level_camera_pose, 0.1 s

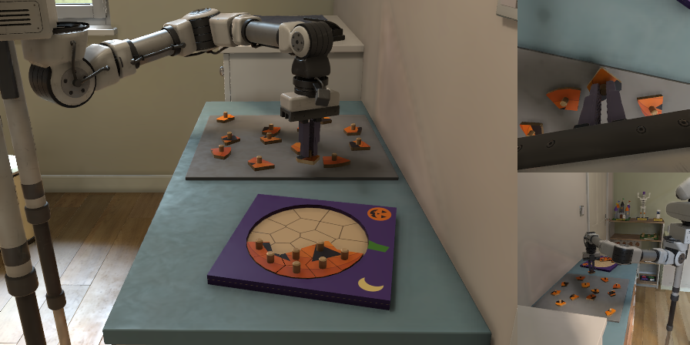R 99 387 1055, 0 100 0, -91 0 -40, 9. Base. Camera 1229, 0 38 92, 100 1 0
R525597514500600500409500460009 B500500500

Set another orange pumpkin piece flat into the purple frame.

R523592503500600500414500449000
